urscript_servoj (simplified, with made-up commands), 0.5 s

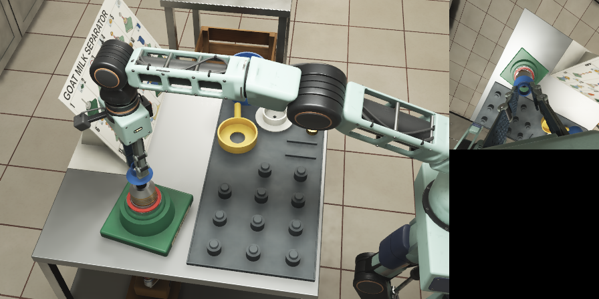R joints -8 59 -20 35 17 88 -49, 703 20 1080, -1 -1 -100, 71 -71 0, 29. Torso joints 411. Base. Camera 391 713 2028, 11 -62 -78, -99 -16 -2
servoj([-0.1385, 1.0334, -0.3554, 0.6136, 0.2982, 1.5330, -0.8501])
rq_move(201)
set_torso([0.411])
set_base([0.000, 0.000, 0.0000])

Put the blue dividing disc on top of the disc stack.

servoj([-0.1520, 1.0423, -0.3465, 0.7186, 0.2948, 1.4204, -0.8622])
rq_move(211)
set_base([0.000, 0.000, -0.0001])
